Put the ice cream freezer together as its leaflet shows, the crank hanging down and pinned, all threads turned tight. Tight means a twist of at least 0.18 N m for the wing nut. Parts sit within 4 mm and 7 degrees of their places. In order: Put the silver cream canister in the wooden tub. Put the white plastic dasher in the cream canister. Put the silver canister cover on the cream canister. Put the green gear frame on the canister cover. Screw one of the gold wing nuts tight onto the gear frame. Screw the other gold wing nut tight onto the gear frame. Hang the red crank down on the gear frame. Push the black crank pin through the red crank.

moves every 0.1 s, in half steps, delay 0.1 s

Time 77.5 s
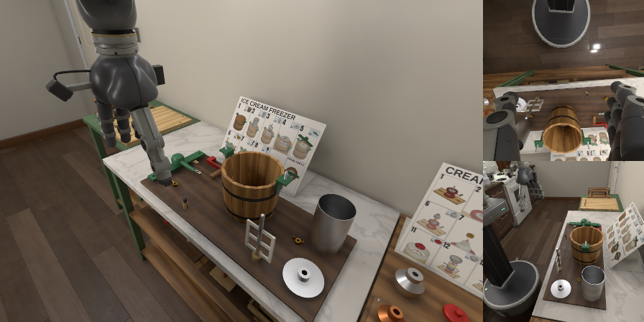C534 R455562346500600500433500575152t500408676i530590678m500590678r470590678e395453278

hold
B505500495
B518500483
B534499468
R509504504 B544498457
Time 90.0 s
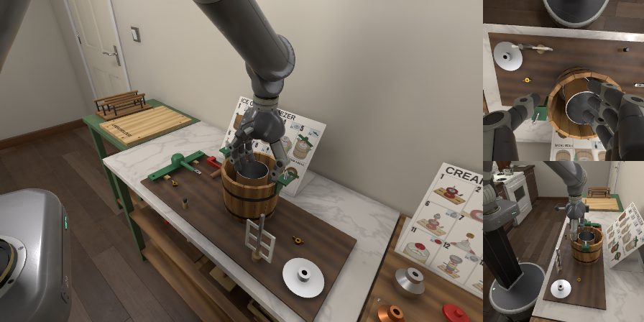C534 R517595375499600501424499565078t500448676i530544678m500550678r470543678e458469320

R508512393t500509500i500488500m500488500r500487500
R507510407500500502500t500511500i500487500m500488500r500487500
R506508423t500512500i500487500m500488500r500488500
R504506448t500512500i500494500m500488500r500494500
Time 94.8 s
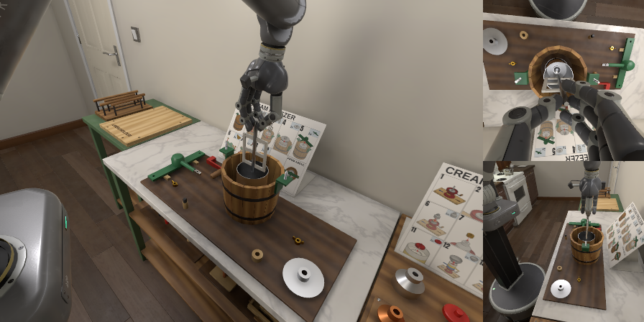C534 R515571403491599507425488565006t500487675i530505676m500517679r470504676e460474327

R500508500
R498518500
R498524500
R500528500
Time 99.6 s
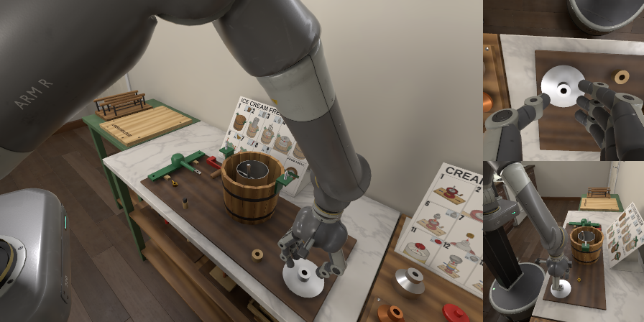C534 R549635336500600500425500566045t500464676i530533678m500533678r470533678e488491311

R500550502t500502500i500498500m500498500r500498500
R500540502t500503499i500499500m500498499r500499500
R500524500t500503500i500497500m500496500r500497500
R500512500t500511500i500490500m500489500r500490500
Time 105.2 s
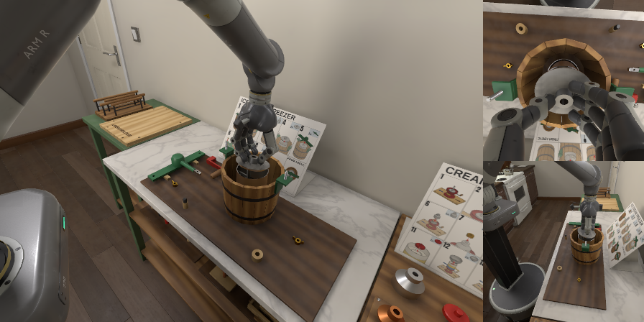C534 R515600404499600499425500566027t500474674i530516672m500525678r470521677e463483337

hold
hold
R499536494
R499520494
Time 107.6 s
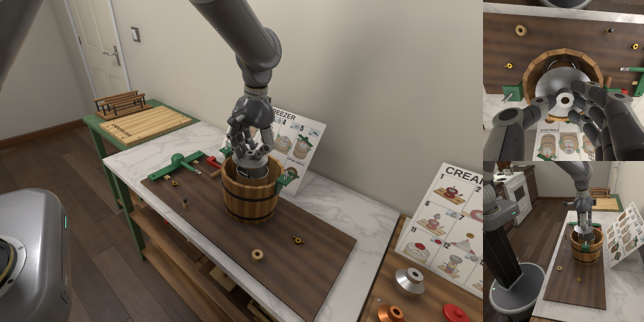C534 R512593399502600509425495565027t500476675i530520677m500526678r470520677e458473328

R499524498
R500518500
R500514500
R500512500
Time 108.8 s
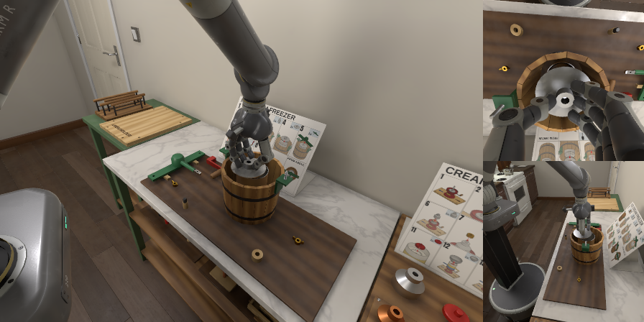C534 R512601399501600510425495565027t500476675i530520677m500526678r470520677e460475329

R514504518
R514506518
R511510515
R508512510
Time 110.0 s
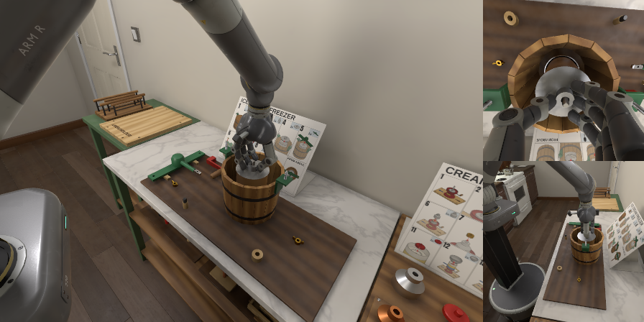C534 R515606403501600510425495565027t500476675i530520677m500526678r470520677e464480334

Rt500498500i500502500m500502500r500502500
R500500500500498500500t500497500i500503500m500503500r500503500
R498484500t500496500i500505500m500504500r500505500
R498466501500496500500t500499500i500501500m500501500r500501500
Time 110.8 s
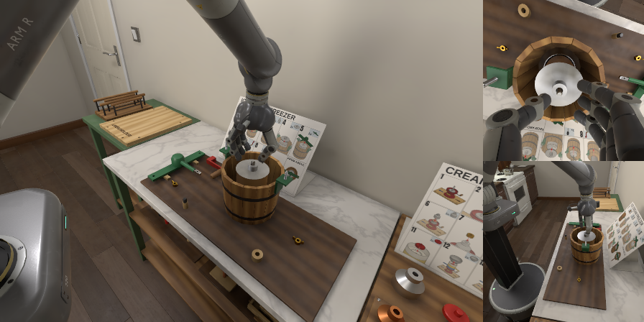C534 R512596406500600509407497536058t500460676i530539678m500541679r470538678e463477330

R475480519497428495500
R473480518497428497500
R473482518497428497500
R470484522497428497500
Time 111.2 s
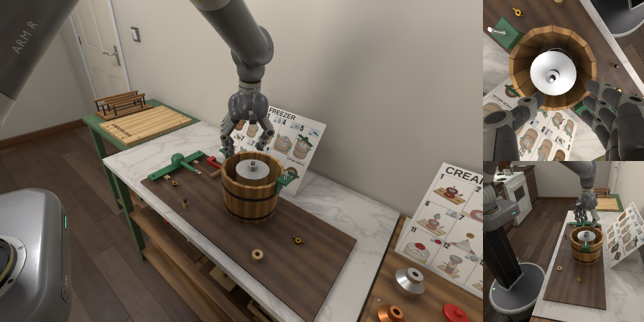C534 R506592410499600506402500480069t500453676i530545678m500545678r470545678e464477329

R458490531495428497500t500499500
R443502540493430496500e489512530
R424520554494442499500
R409534563496458499500
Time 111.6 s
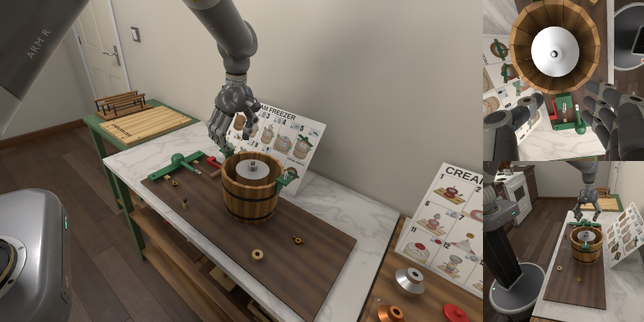C534 R494592419499600501425500434069t500453676i530546678m500545678r470545678e462480335

R407546563497474497500
R409552563499488498500
R409556563500496500500
R410556561
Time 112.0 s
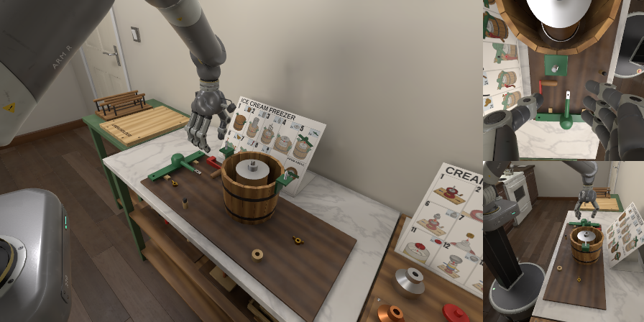C534 R476602431500600499434499425069t500453676i530546678m500545678r470545678e459486345

R412556560
R412556560
R412556560
R414556560
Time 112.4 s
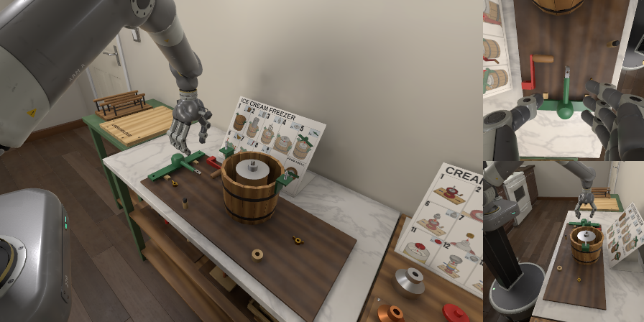C534 R456615445500600499434499425069t500453676i530546678m500545678r470545678e453496358

R424548552
R439538541
R459526527
R476516517
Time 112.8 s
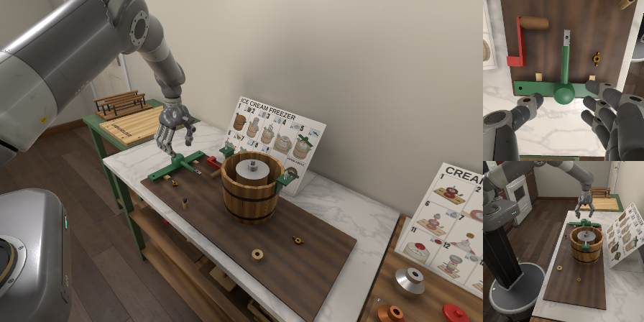C534 R440625456500600499434499425069t500453676i530546678m500545678r470545678e444508370

R490506508
hold
hold
hold
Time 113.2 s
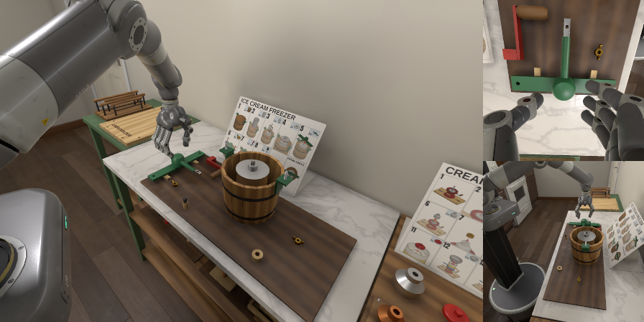C534 R438627458500600499434500425069t500453676i530546678m500545678r470545678e442510372

hold
R498518500
R498540500t500504500i500496500m500496500r500496500
R500558500502498500500t500512500i500488500m500488500r500488500
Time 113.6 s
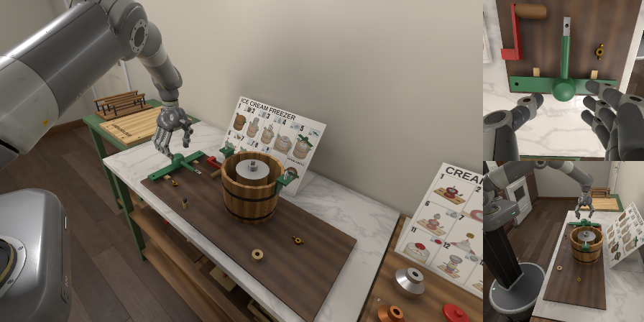C534 R438629458500600499434499425069t500453676i530545678m500545678r470545678e443511372

R500560500t500512500i500488500m500488500r500488500
R500546498t500512500i500488500m500487500r500488500
R500526500t500508500i500487500m500499500r500488500
R500512498t500499500i500487500m500499499r500488500
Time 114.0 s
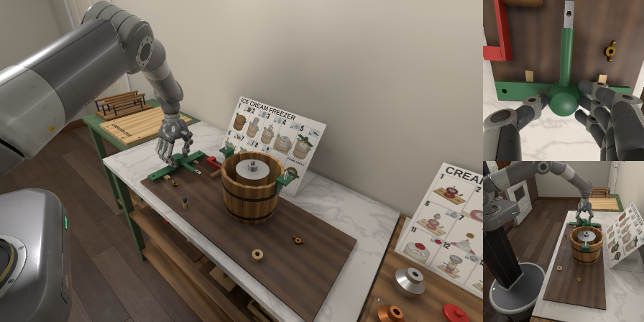C534 R438641458500600500435500424051t500463676i530530678m500537679r470529678e443518375

Rt500505498i500500499m500494498r500500499
Rt500513496i500500498m500488497r500500498
Rt500523493i500496497m500486497r500497497
R500496498t500524493i500493498m500485497r500494498
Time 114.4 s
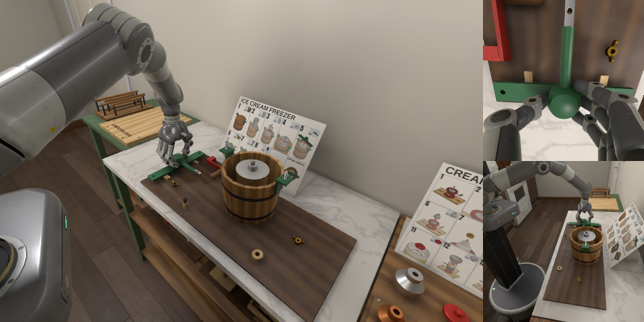C534 R438641458500600500435500424050t500464675i530525677m500538678r470525676e443519375

R500484500m500482497r500494499
R502466499500502500500i500493498m500479496
R514444491500510498500t500520494
R529426482500520498500i500492497m500477495
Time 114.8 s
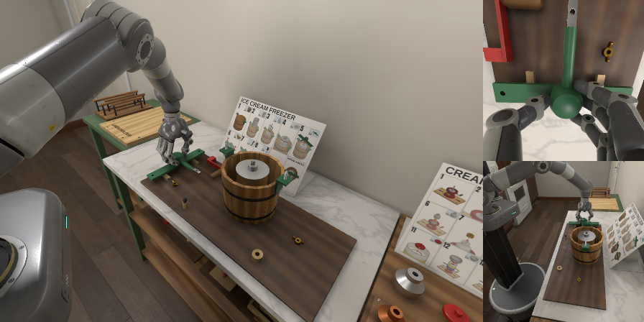C534 R439635457500600500432500427049t500467675i530526677m500540679r470522676e444514373

R542412471500532500500
R552404463500540502500
R557404460500542502500
R557406460498542501500
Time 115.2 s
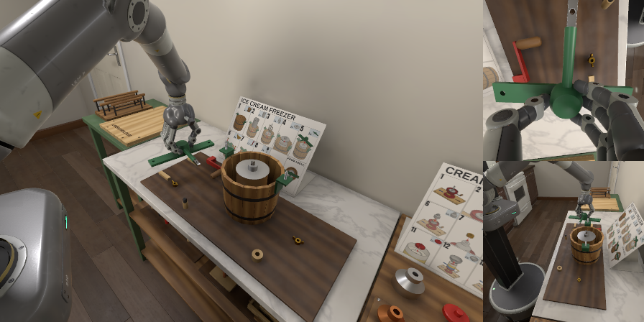C534 R448618450499600501417500445049t500467675i530525677m500539679r470522676e447502365

R556406462498542501500
R556406462498542500500e496442454
R561410457498544500500e496448454
R566416454500544502500e503456453
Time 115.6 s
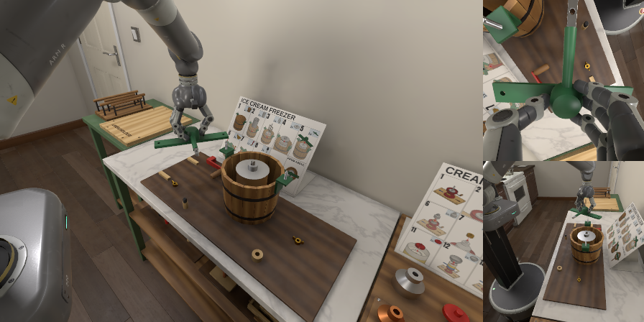C534 R461598442499600501403500475049t500467675i530525677m500539679r470522676e448488354

R575428450500544502500
R581440445498544501500
R586454440498544501500
R588466438498544501500
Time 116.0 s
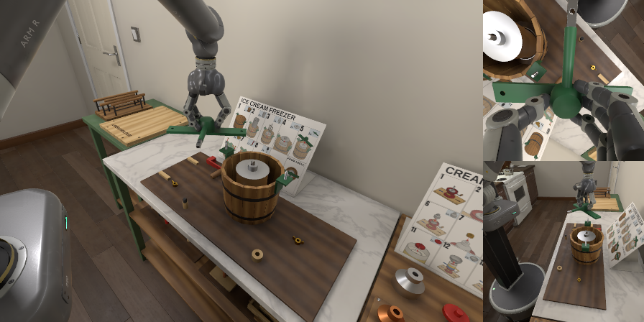C534 R478584430499600501400498509049t500467675i530525677m500539679r470522676e449479343

R593480435498544500500
R591490435498542500500
R591498437498542501500
R588506438500540502500
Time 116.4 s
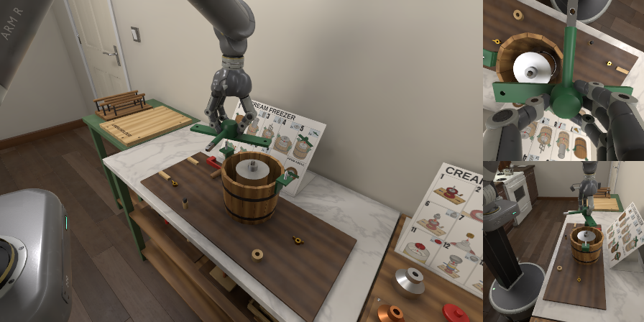C534 R498581416498600501409498541049t500467675i530525677m500539679r470522676e453475335

R576512448500534500500
R559512458498528500500
R537508472498518500500
R522504485498510500500
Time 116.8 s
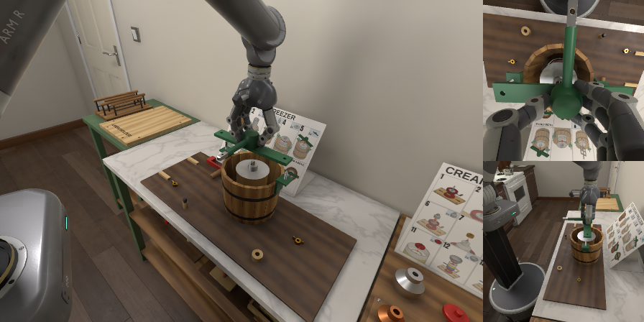C534 R513584405498600501422498563049t500467675i530525677m500539679r470522676e459476332

R510500492
R502498499500502500500
Rt500519495i500492498r500496499
R498496500
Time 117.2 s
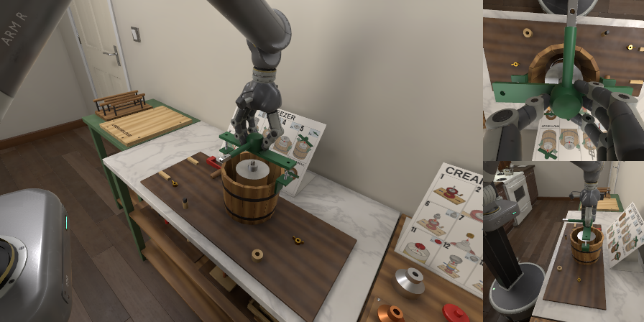C534 R515585403498600501425498566049t500467675i530525677m500539679r470522676e460477332

hold
hold
R500508498
R500518498501500502500
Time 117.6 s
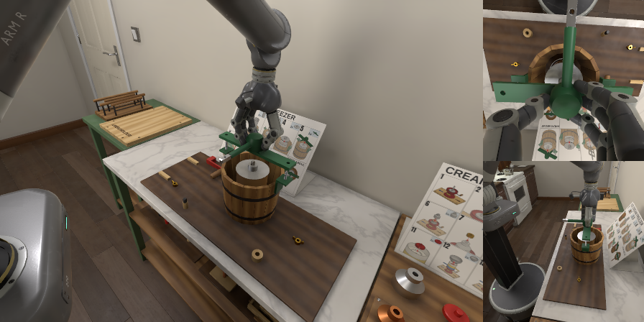C534 R515585403498600501424498565049t500466676i530525677m500539679r470521676e460477332

R499524498
R500522498
R498522500
R498522500
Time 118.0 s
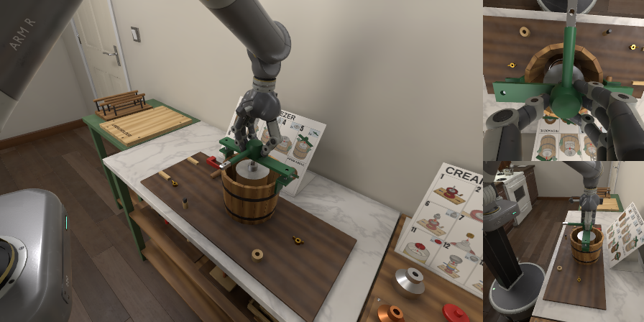C534 R515591403497600502425497566049t500466676i530525677m500539679r470521676e461478333

R500520500
R500516498
R500510498
R498506500
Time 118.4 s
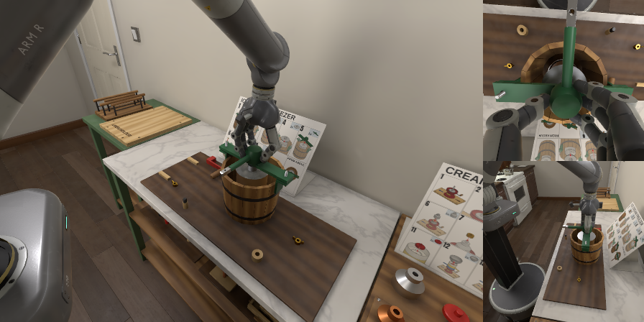C534 R515596403497600502424497565049t500466676i530525677m500539679r470521676e463480334

hold
hold
hold
R500502500t500515496i500494498m500484497r500497499
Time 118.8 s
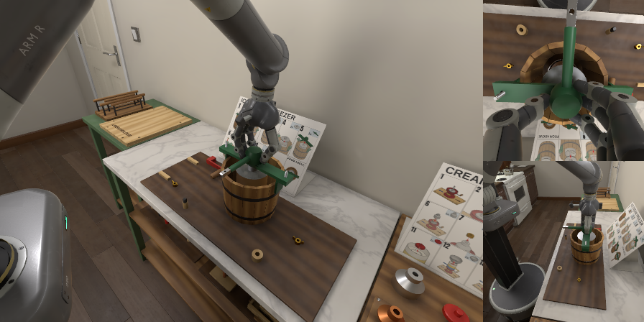C534 R515597403497600502424497565049t500466676i530525677m500539679r470521676e463480334

Rt500505499i500498499m500494499r500499499
Rt500499500i500501500m500501500r500501500
R500498500t500498500i500502500m500502500r500502500
R500484500t500497500i500503500m500503500r500504500
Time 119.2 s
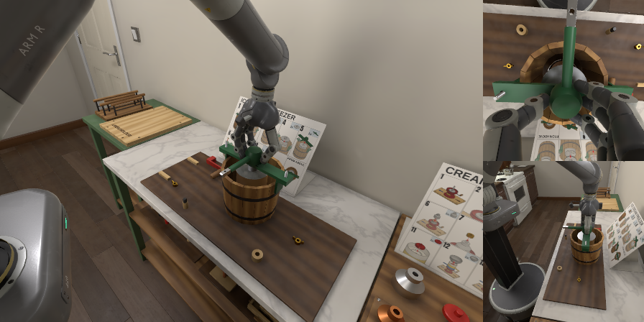C534 R515597403497600501424497565053t500464676i530526677m500541679r470522676e463480334

R500466500502502500500t500496500i500504500m500504500r500505500
R500448498502520500500t500488500i500516501m500510500r500519502
R500440498500540500500t500503500i500499501m500494499r500501502
R500454498500556500500t500512500i500497501m500487499r500498502
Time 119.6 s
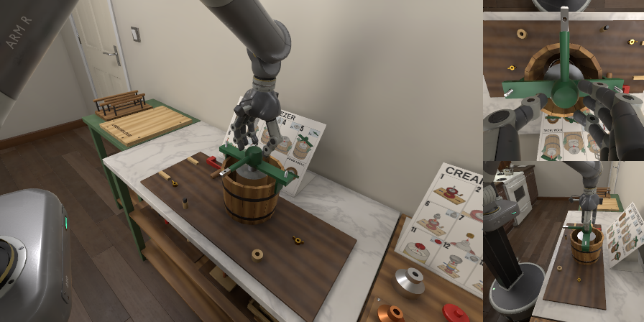C534 R515588403497600503432496573066t500458676i530536678m500547679r470534677e461478332

R503472497500566500500t500512500i500490500m500487499r500496500
R506484491500570500500t500505500m500487500r500495500
R509488490500570500500t500505500m500495500e480492508
R511494488500570500500m500494500r500497500e481494510
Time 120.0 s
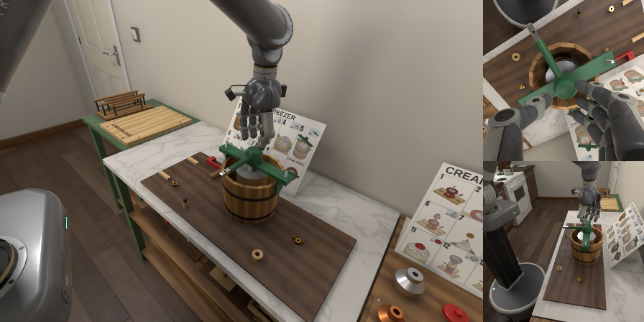C534 R517582401499600504483496599037t500469676i530526678m500530678r470527678e455474332

R513498487500570500500t500504499i500497499m500498499
R514500483502570500500t500511496i500494498m500493498r500495498
R517502481502570500500t500501500i500500501m500498500r500499500
R517504479500570500500i500502501r500501501
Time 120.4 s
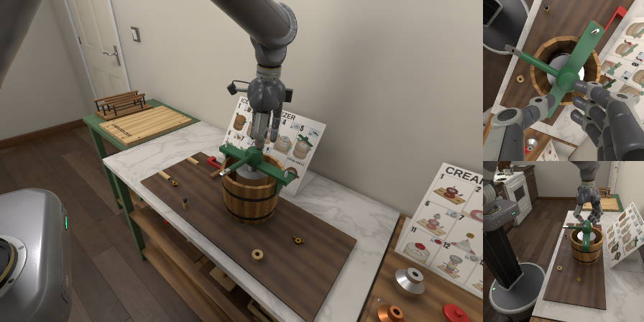C534 R520582398501600505537495593025t500476674i530523677m500525677r470523677e452473333

R516506483500568500500t500496502r500502501
R517504481500570500500
R517502481502570500500
R519504482502570500500
